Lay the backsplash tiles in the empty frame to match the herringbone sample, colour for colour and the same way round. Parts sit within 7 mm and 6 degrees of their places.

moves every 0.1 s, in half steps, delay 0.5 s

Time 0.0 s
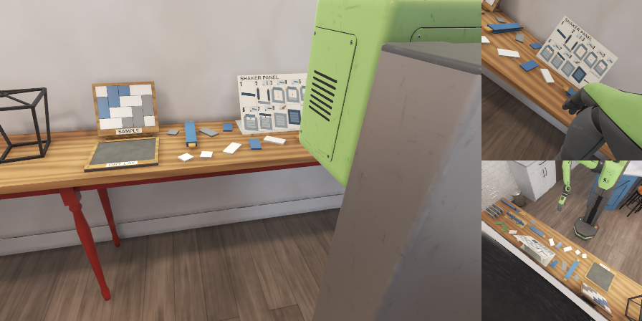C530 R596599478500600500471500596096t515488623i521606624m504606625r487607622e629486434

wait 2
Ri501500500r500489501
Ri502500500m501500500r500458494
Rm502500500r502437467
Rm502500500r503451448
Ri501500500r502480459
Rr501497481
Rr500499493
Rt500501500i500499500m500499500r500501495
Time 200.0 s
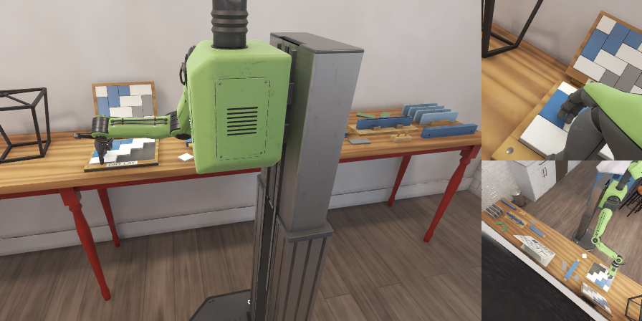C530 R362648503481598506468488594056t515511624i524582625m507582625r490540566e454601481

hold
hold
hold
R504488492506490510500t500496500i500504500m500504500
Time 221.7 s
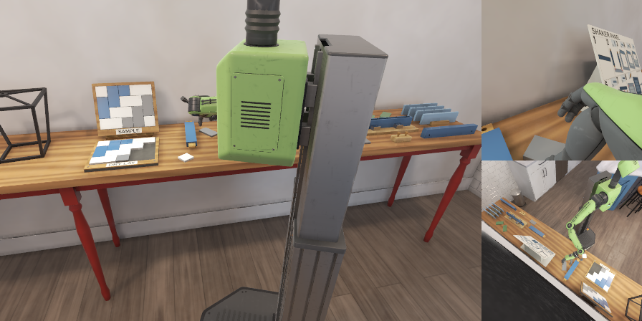C530 R464636580479585548569478569064t515508624i524586625m507586625r490541566e525588511

hold
R495512507489506491500
R490524513477510483500
R486530514470508481500
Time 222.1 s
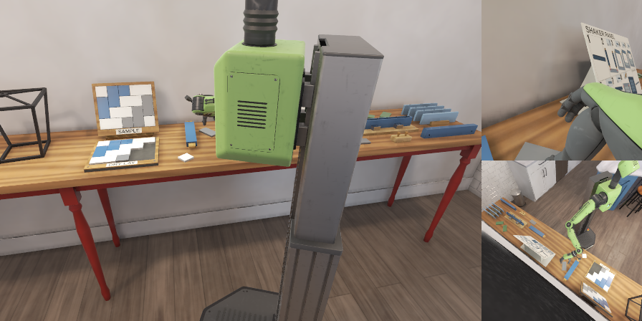C530 R466636580479585548569478568064t515508624i524586625m507586625r490541566e526588511

R486528514470506483500
R489524512469504485500
R492522512467500486500
R490524513467496489500
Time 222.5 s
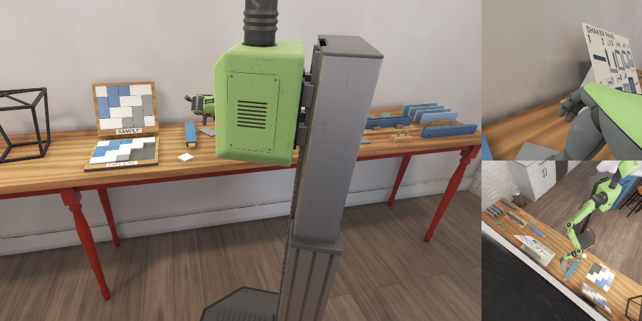C530 R466638581484588544570479568064t515508624i524586625m507586625r490541566e519591510

R492528512468494493500
R495534507476492497500
R500534503487494500500
R502522499494496502500
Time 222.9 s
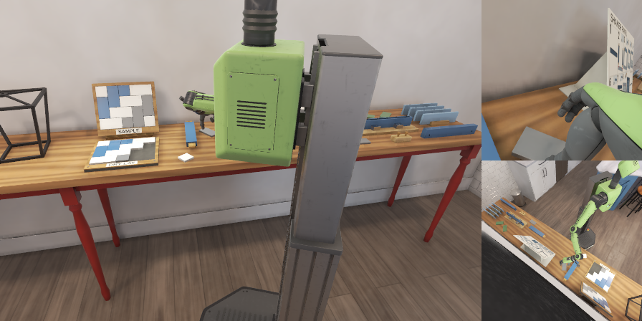C530 R463644583498597523571486569064t515508624i524586625m507586625r490541566e503591508

hold
R500500500500500500500
hold
hold
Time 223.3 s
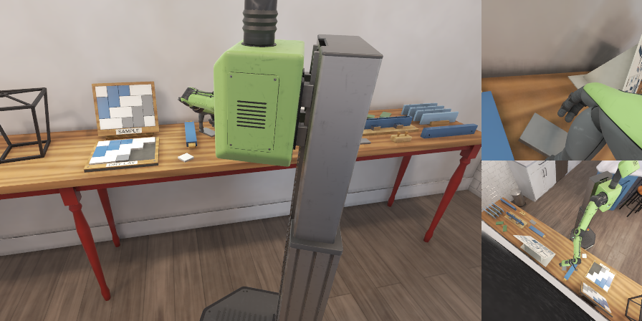C530 R462651584501600502567497574064t515508624i524586625m507586625r490541566e491586508

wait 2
R500500500t500509500i500491500m500491500
R500502500t500512500i500487500m500488500
R500504500t500511500i500489500m500489500
R500504500t500503500i499499500m499499500r500500499
R500504500500500500500t501509499i499499500m499499499r500500497
Rt501514498i499496499m499496498
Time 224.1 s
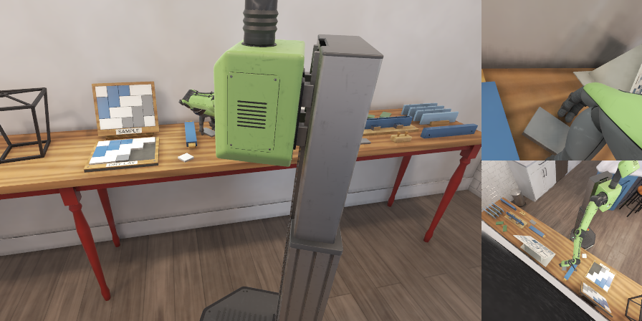C530 R462653584501600501566499575063t515508624i524586625m507586625r490541566e490586508

R502504499r500500497
R502502499t501515497i500492499m500492498r500500497
R502486499503502497500
R502470499509504498500r500501497
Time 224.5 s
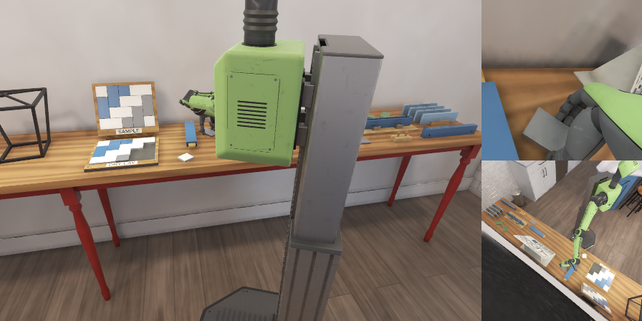C530 R462653585500600501566499575048t515515625i524577625m506577626r490541566e490586508

R502460499520504499500t501514498i499492499
R503458495529504504500r500501497
R505462493535502510500
R505466493534498516500r500501498
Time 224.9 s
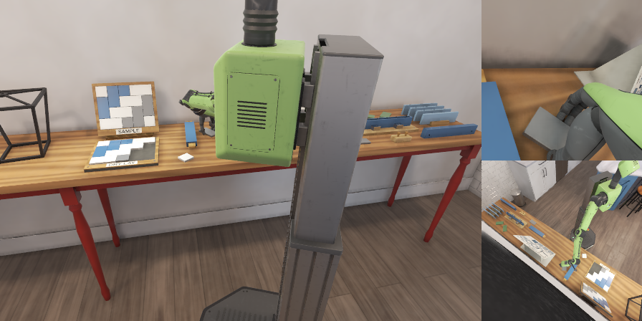C530 R462653584500600501566499575045t515517624i524577625m506577625r490541561e491586508

R502470493533494517500
R502468493531490518500
R503466495530488519500
R503468495526486518500
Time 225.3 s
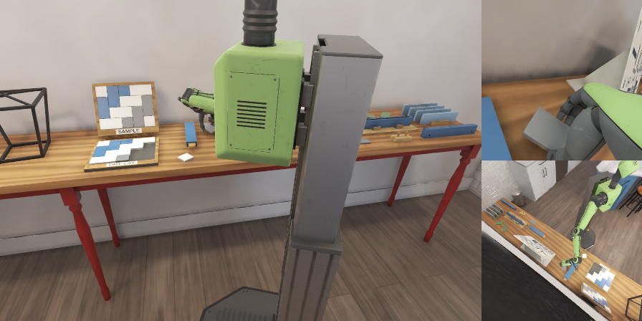C530 R462645585499598517568488572045t515517624i524577625m506577625r490542558e503591509

R500480497516490513500
hold
R497500500
hold
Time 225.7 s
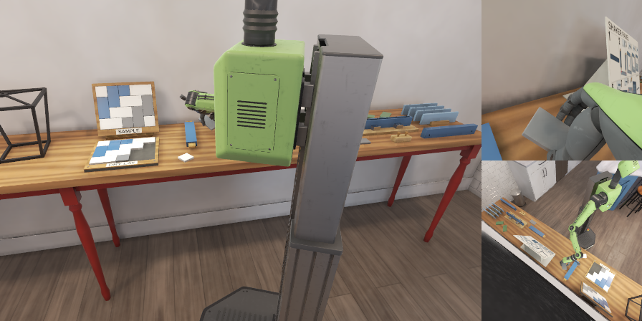C530 R463638584485590540567479571045t515517624i524577625m506577625r490543557e519589511

hold
hold
R500494500
R499482498e500484500
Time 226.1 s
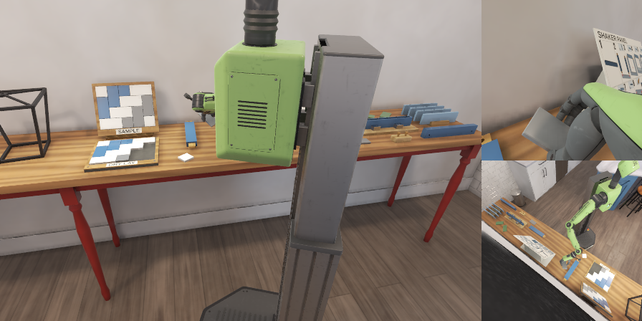C530 R463634584476585548564477573045t515517624i524577625m506577625r490543557e524587512

R499466498e500468500
R502450499e501456502
R502446499e501452502
R502450499e501452502
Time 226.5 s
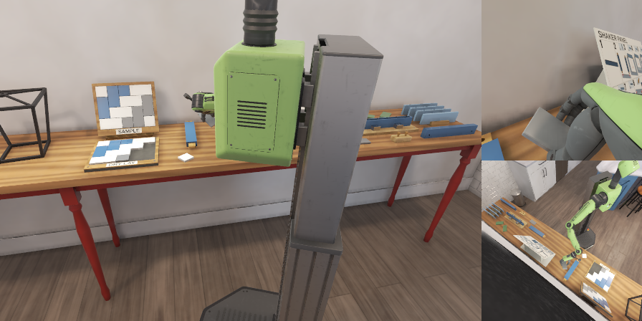C530 R463634584476585547564477573045t515517624i524577625m506577625r490543557e524587512

R502452499e500454500
R502456499e500456500
R502466499e500462497
hold
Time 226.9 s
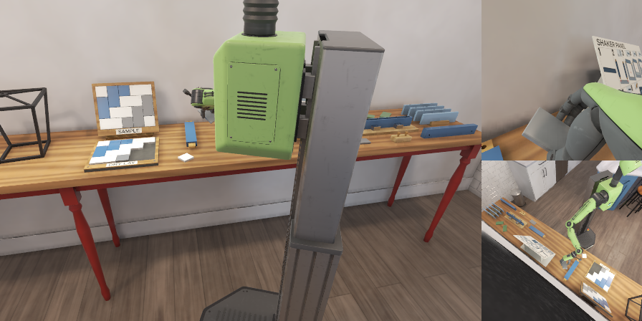C530 R463626584477585548565477573045t515517624i524577625m506577625r490543557e524578512

hold
hold
hold
hold
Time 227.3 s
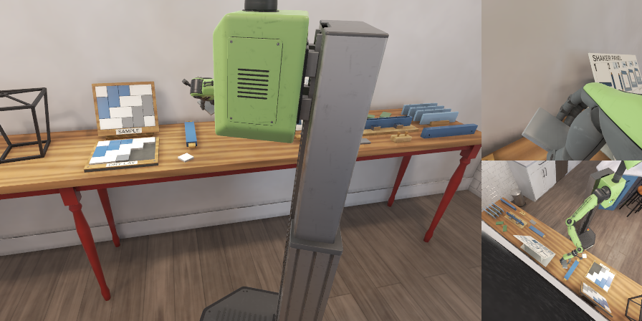C530 R463616584477585548565477573045t515517624i524577625m506577625r490543557e524569512

hold
B500500506
B500500516
B500500529
